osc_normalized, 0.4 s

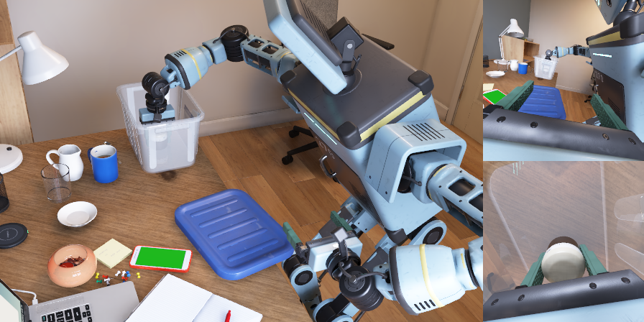R 468 -537 776, 0 0 -100, 100 0 0, 61. L 318 237 978, -1 -100 0, -100 1 0, 110. Camera 853 1032 1756, -34 -76 -55, -92 38 4

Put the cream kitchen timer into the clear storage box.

[0.002, 0.000, -0.004, 0.000, 0.000, 0.000, -0.64, 0.000, 0.000, 0.000, 0.000, 0.000, 0.000, -1.00]
